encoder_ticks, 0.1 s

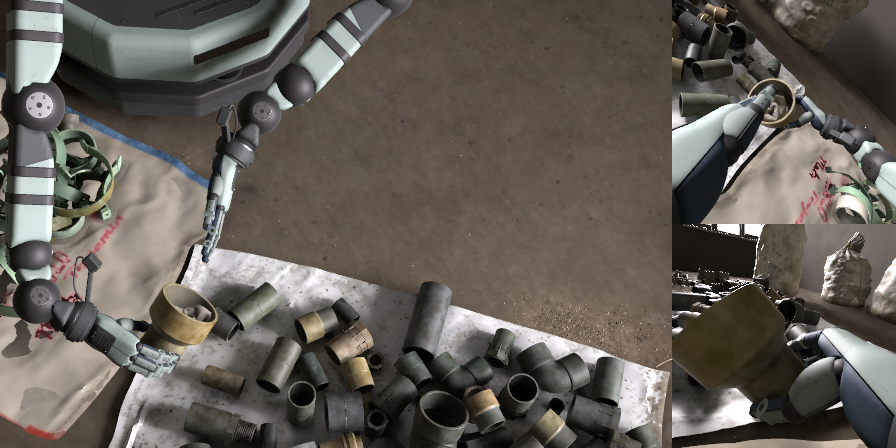R joints 53 31 83 14 -21 -54 -46, 622 -308 43, 12 73 -67, 96 7 26, 61, tips 13 4 104, 17 77 105, 3 78 105, -10 71 102. L joints 61 12 86 87 3 19 -12, 475 -206 159, -15 -97 -20, -93 7 37, 25, tips 47 -87 62, 22 -121 82, 4 -129 86, -14 -121 82. Torso joints 7. Camera 1270 -481 1555, -41 30 -86, 49 87 7
2652,2404,2995,2211,1810,1436,1522,61,13,4,104,17,77,105,3,78,105,-10,71,102,2739,2190,3025,3036,2081,2264,1908,25,47,-87,62,22,-121,82,4,-129,86,-14,-121,82,7

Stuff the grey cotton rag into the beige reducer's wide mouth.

2659,2404,2985,2204,1814,1440,1511,46,15,32,100,17,59,105,3,67,104,-10,72,102,2739,2189,3025,3035,2081,2263,1908,25,47,-87,62,22,-120,82,4,-129,86,-14,-121,83,7
